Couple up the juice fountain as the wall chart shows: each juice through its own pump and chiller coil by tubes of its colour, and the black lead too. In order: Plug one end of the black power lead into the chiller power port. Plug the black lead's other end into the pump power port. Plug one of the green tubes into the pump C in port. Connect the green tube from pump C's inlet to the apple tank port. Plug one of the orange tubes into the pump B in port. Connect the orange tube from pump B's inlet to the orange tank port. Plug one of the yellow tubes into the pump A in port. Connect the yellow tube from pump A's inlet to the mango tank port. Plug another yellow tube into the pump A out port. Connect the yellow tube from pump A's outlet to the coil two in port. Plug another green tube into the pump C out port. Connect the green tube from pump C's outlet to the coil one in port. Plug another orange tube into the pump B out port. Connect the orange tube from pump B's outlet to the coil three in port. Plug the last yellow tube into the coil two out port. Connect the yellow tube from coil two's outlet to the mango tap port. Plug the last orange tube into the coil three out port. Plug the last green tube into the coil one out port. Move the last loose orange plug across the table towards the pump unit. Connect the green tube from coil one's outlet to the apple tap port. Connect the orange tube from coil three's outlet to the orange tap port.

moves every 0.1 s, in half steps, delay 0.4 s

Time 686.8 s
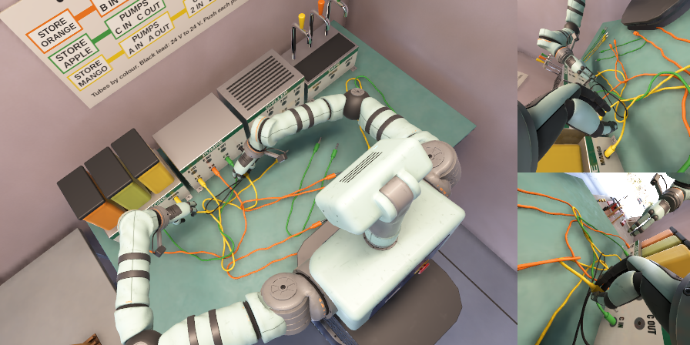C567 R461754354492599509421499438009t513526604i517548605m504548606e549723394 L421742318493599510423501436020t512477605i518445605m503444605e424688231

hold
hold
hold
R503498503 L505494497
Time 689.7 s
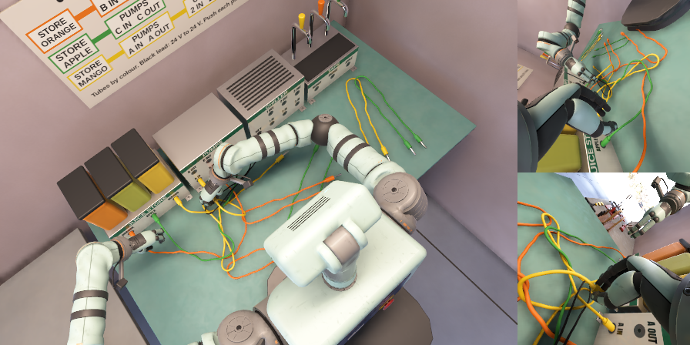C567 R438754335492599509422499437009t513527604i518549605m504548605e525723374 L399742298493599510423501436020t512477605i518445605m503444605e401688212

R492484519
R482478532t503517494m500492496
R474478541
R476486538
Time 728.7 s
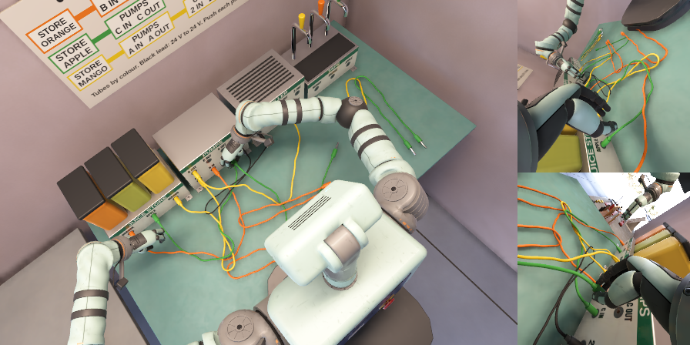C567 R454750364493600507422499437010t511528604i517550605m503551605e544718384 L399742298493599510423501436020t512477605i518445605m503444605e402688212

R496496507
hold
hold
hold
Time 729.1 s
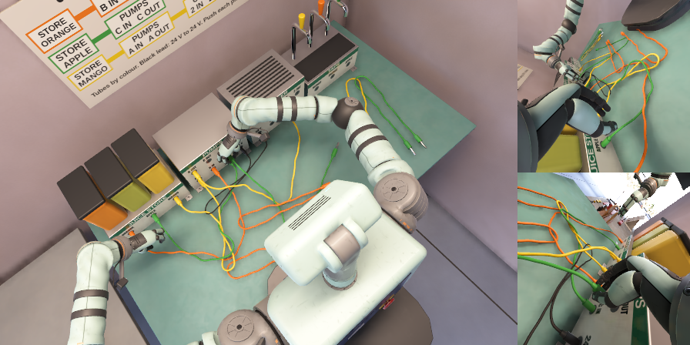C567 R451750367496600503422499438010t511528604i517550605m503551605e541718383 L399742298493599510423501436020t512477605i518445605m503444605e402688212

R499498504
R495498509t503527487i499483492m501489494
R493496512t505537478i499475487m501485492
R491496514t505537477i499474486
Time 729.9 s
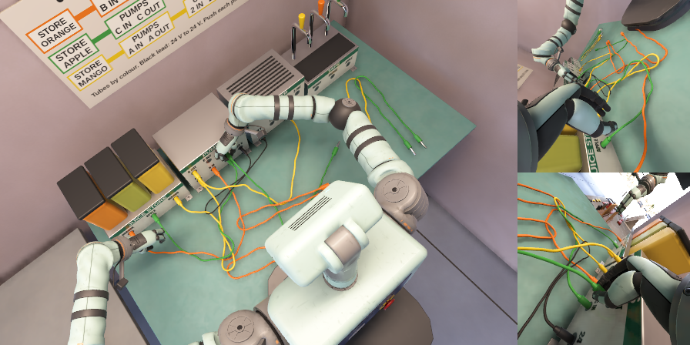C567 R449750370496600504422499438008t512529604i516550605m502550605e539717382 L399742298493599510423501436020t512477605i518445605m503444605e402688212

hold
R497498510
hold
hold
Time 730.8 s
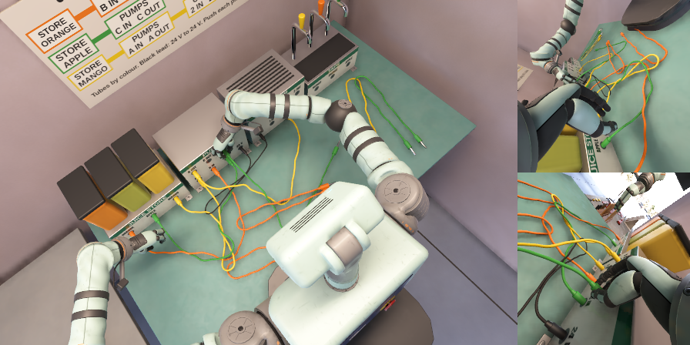C567 R447750372496600504423499437008t515529604i519549605m501549604e536717381 L400741298493599510423501436020t512477605i518445605m503444605e401688212

R502496501t500499500i500502500m499502500
R503486500t500496500i500504500m500505500
R510474498t499496500i499504500m500506500
R531470497499510502500t499498500m502506500
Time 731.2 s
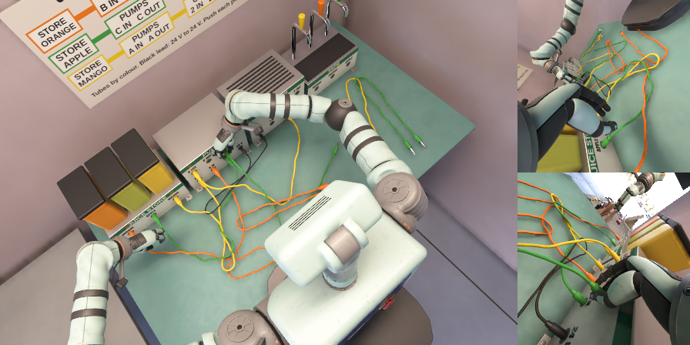C567 R447750372496600504422499437012t515526604i519551606m501551605e537717382 L399742298493599510423501436020t512477605i518445605m503444605e401688212

R557474498499518502500t499500500i499501500m503502500
R581490502502526501500t499501500m502499501
R596508507500534500500
R600514511500536500500
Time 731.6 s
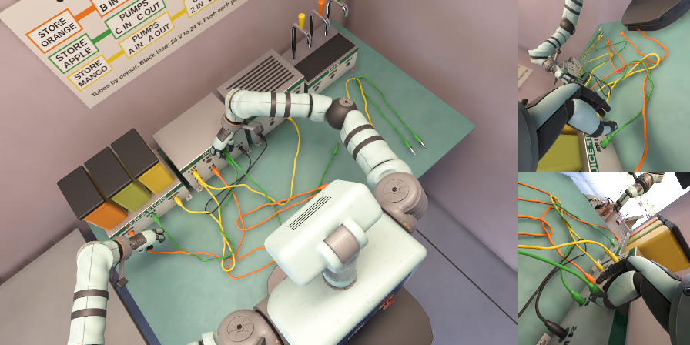C567 R447748372496600504422499438017t515524604i519554606m501553605e537716382 L399742298493599510423501436020t512477605i518445605m503444605e401688212

R600516511500536500500m500499500
R600516511500536500500
R600514511500536497500
R602516509500536497500
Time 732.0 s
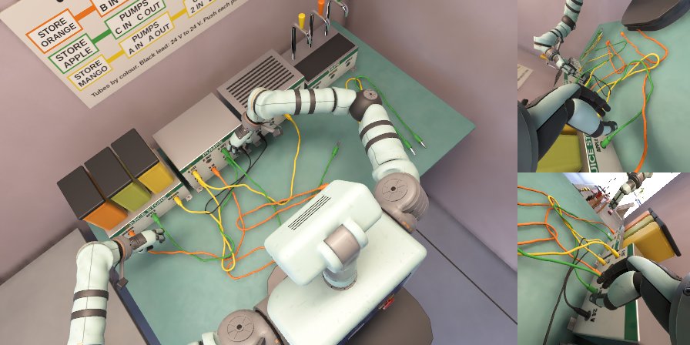C567 R461745373495600506413498451020t513523604i518556606m503556605e557714387 L399742298493599510423501436020t512477605i518445605m503444605e402688212

R600516511501536498500
R600516511501536498500
R600516511500536500500
R600514511500536500500
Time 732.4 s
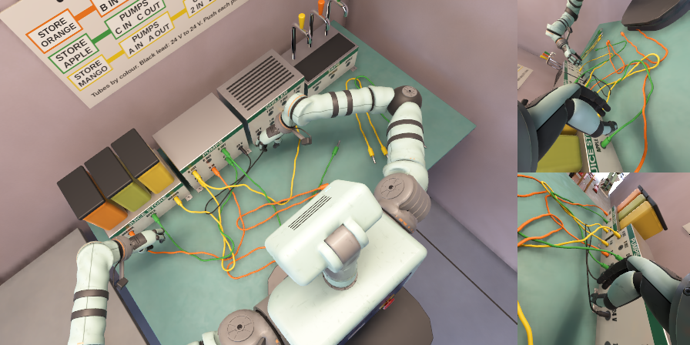C567 R486749376497600507402498481020t513523604i518556606m503555606e582711385 L399742298493599510423501436020t512477605i518445605m503444605e402688212

R600514511501536498500
R598514511501536498500
R595518511500536497500
R577532507500528497500
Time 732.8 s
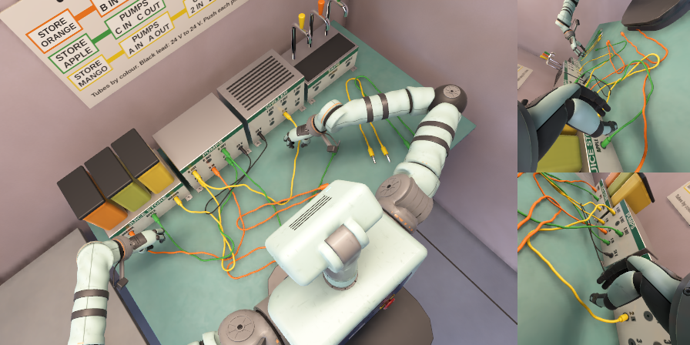C567 R508753378499600509400498509020t513523604i518556606m503555606e604700376 L399742298493599510423501436020t512477605i518445605m503444605e401688212

R557544503501520498500
R531542503501512498500
R510530501
R504514498
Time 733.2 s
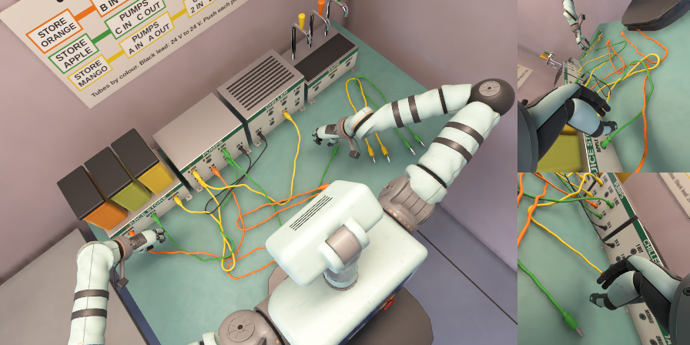C567 R530757381502600509407498537019t513523604i518556606m503555606e614677362 L399742298493599510423501436020t512477605i518445605m503444605e401688212

hold
hold
hold
R498506499
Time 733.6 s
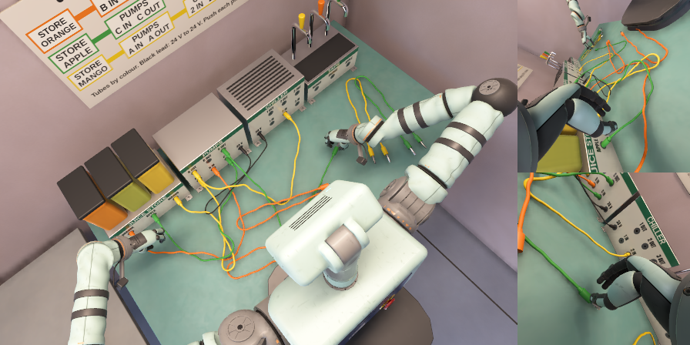C567 R537766382503600509411499546019t513523604i518556606m503555606e615677362 L399742298493599510423501436020t512477605i518445605m503444605e401688212

R498516499
R498526499
R500534497500498500500
R500528497
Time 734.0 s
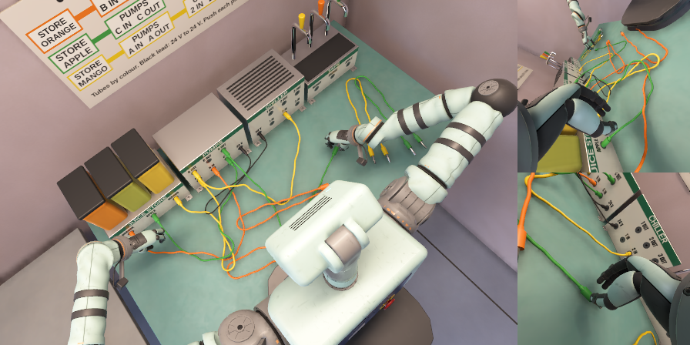C567 R538767382503599509411499546019t513523604i518556606m503555606e615678362 L399742298493599510423501436020t512477605i518445605m503444605e401688212

R501516498
hold
hold
R501498498
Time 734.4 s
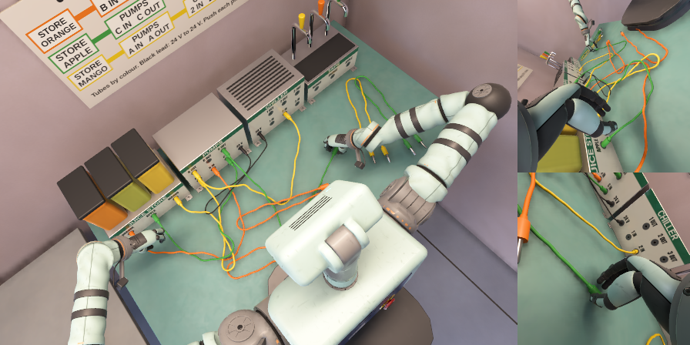C567 R537774381503600509411499545019t513523604i518556606m503555606e615685364 L399742298493599510423501436020t512477605i518445605m503444605e401688212

hold
Rt499502500i500496500m500496500
Rt499505500i500494500m500494500
Ri500493500m500494500
Rt500505500i500493499m500494499
Rt500502499i500497499m500498499
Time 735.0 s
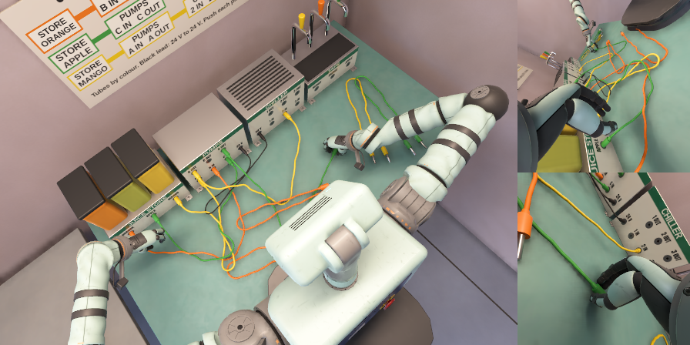C567 R537775381503600509411499545019t513523604i518555606m503555606e616688365 L399742298493599510423501436020t512477605i518445605m503444605e401688212

Rt501509497i500494498m500497498
Rt502517494i499491496m501495497
Rt502520492i499488495m501494497
Rt502519493
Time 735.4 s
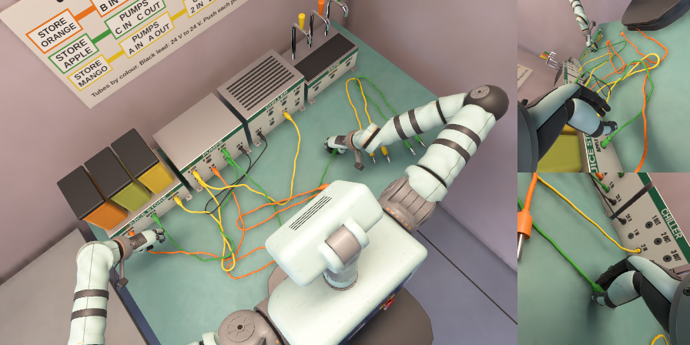C567 R537775381503600509411499545012t512526605i518550606m503550606e616688365 L399742298493599510423501436020t512477605i518445605m503444605e401688212

Rm500494497
hold
hold
R501496498
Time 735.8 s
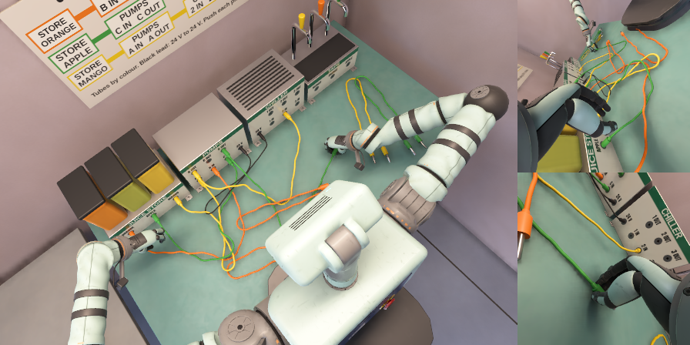C567 R537775381503600509411499545010t513527604i517549605m504549605e616688365 L399742298493599510423501436020t512477605i518445605m503444605e401688212

R501484498
R501466498
R500442500
R499420502500496500500
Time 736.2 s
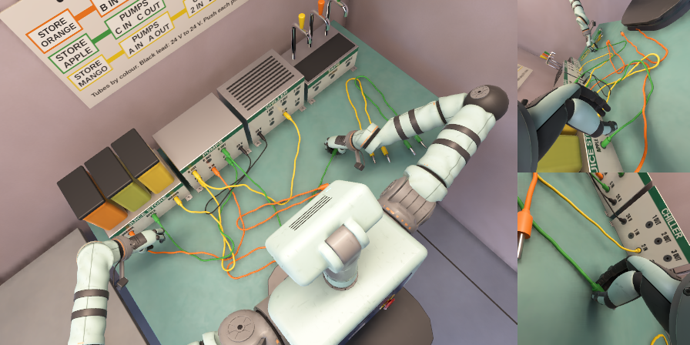C567 R537775381503600509411499545009t513527604i517549605m503549605e616688365 L399742298493599510423501436020t512477605i518445605m503444605e401688212

R494408508501486498500
R487408515501476498500
R483418517501474498500e469422469
R481430520503474500500e474444475
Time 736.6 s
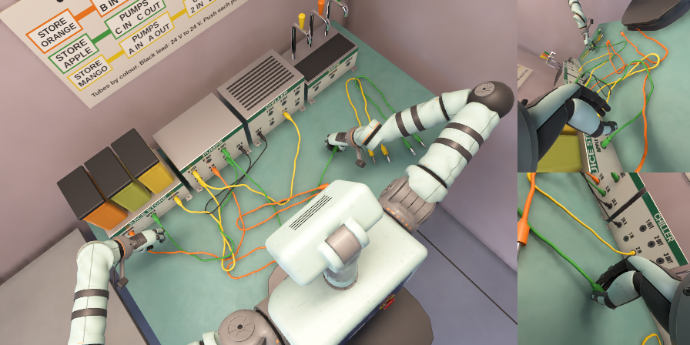C567 R537768382503599510411499545009t513527604i517549605m503549605e615680363 L399742298493599510423501436020t512477605i518445605m503444605e401688212

R481434523503474503500e504490485
R481424523503470503500e531528497
R478418521502464501500e529544511
R472430518502462501500
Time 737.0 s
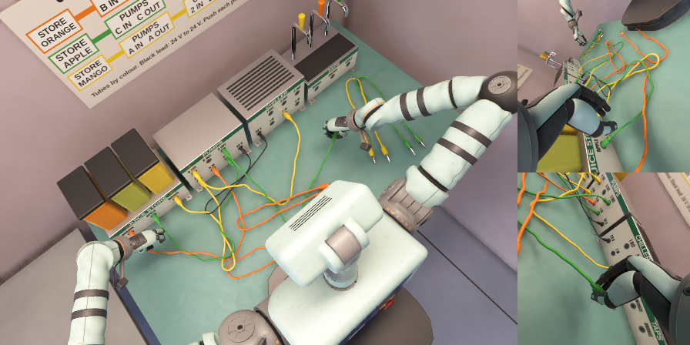C567 R534749385504599511405500531009t513527604i517549605m503549605e610661355 L399742298493599510423501436020t512477605i518445605m503444605e401688212

R466450519502462501500
R458478517501464498500
R450510513501464498500
R445542509502464501500
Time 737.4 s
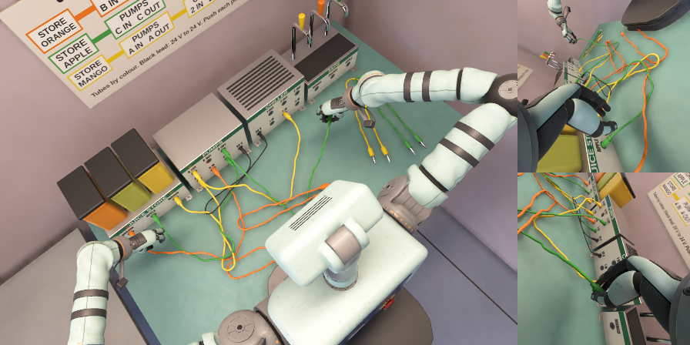C567 R529733390500599514400499508009t513527604i517549605m503549605e614664354 L399742298493599510423501436020t512477605i518445605m503444605e401688212

R439564504502466501500
R436576499500466500500
R434580498500466500500t501519493m500495499
R436580499502466501500
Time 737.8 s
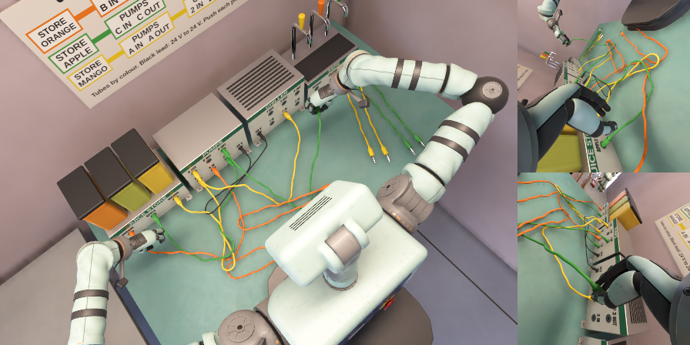C567 R520728394496599515402499479009t513527604i517549605m503549605e611684368 L399742298493599510423501436020t512477605i518445605m503444605e401688212

R441580503502468501500
R455578504502476501500
R471570504503486500500
R486552504503494500500
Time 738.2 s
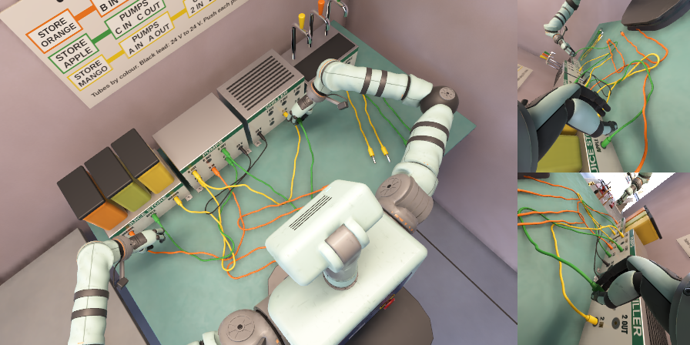C567 R505744395492599512412499453009t513527604i517549605m503549605e596708380 L399742298493599510423501436020t512477605i518445605m503444605e401688212

R497532503
R502514501
hold
hold
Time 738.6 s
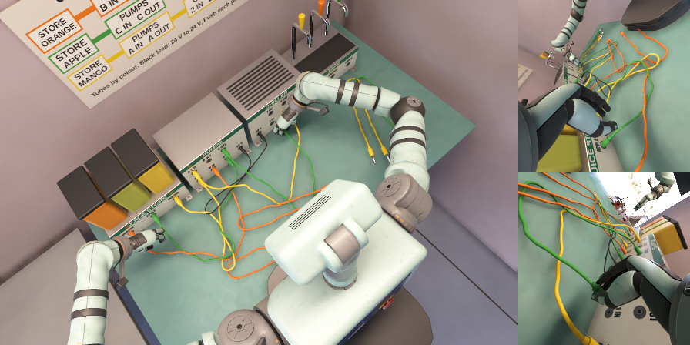C567 R494762396490599511422499437010t512527604i517549605m503550606e583722382 L399742298493599510423501436020t512477605i518445605m503444605e402688212

hold
R499494502498502499500
R496492507497504497500m501493497
R493494512498504499500
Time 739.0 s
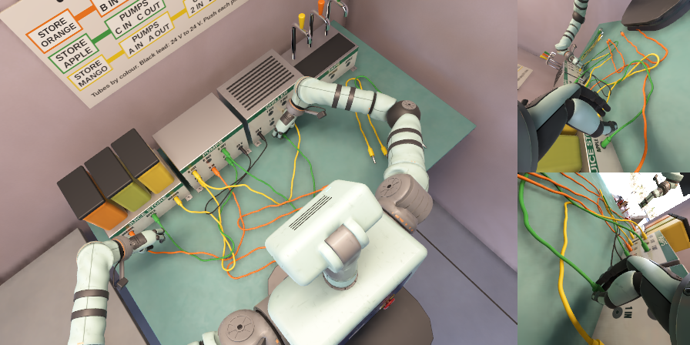C567 R493767396489599511423499436010t512527604i517549605m503550606e581724382 L399742298493599510423501436020t512477605i518445605m503444605e402688212

R488498514
R490498512
R491496511
hold
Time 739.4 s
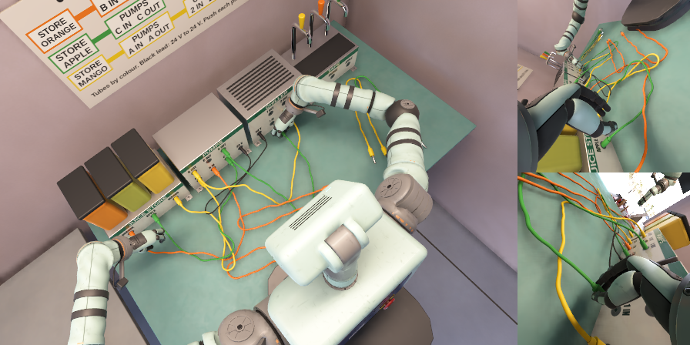C567 R493766398491599510422499438010t512527604i517549605m503550606e580724382 L399742298493599510423501436020t512477605i518445605m503444605e402688212

hold
hold
R499498504
R496498507
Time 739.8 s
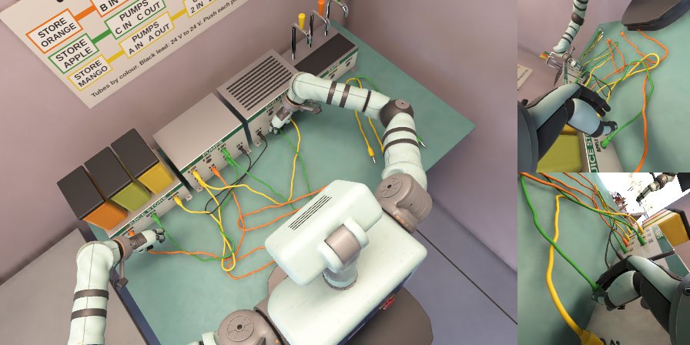C567 R490766400491599510421499438010t512527604i518549605m504550606e577724383 L399742298493599510423501436020t512477605i518445605m503444605e402688212

R494496508
R492496509
hold
hold
hold
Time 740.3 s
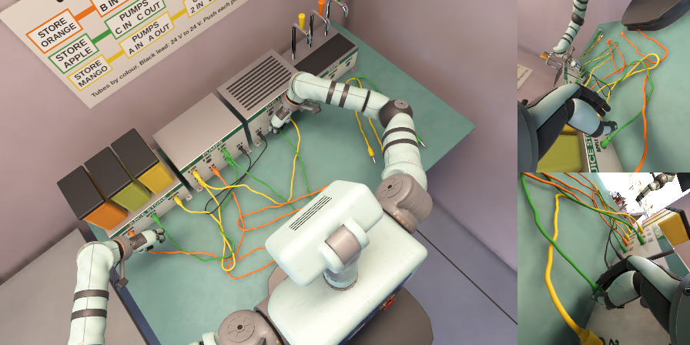C567 R490766401491599510421499438010t512527604i518549605m504550606e576724383 L399742298493599510423501436020t512477605i518445605m503444605e402688212

R501498498
hold
hold
hold
hold
